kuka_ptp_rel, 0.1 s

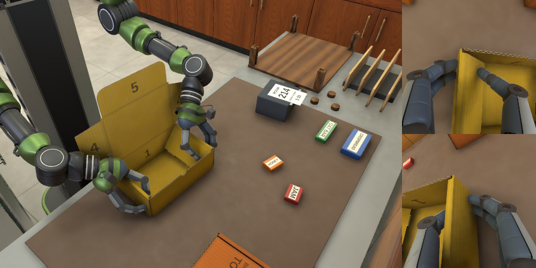R joints -6 -5 77 83 -52 32, 549 -53 49, 71 30 -63, 11 -94 -32, 5, tips 0 -13 144, 12 6 143, -12 12 146. L joints 7 -7 92 57 -66 63, 530 165 66, 53 -11 -84, 7 -98 17, 31, tips 0 22 143, 12 -25 145, -12 -27 145. Torso joints 725. Base. Camera 996 -258 733, -54 49 -68, 67 74 0

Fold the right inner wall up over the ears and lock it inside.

R: GRIP(0.4)
L: PTP_REL {A1 0.38, A2 -0.44, A3 -0.54, A4 1.72, A5 1.10, A6 -2.29}
L: GRIP(6.3)
L: SET_thumb({thumb_x 0.0, thumb_y -1.2, thumb_z -0.2})
L: SET_index({index_x 0.0, index_y 1.3, index_z -0.2})
L: SET_middle({middle_x 0.0, middle_y 1.1, middle_z 0.1})
